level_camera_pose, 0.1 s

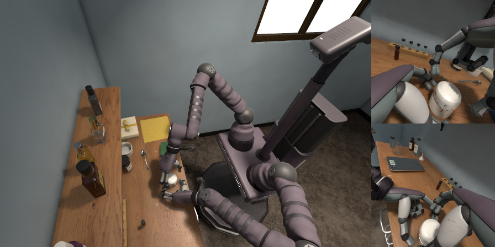R 0 854 395, 21 97 -15, -59 0 -81, 80, tips 15 -6 140, 24 90 140, 6 89 141, -9 32 70, -22 32 62. L -4 918 383, -39 57 72, 88 0 48, 78, tips 15 4 139, 24 -89 140, 6 -89 140, -9 -32 70, -22 -32 63. Camera 941, 5 74 67, 100 -7 0
R500713349521597485441500419080t500500500i500500500m500500500r500500500l500500500 L499730346461557572588500548078t500500500i500500500m500500500r500500500l500500500

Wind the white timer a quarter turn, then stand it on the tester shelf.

R497714350521597485441500419080l500500499 L497730349461557572588500548078
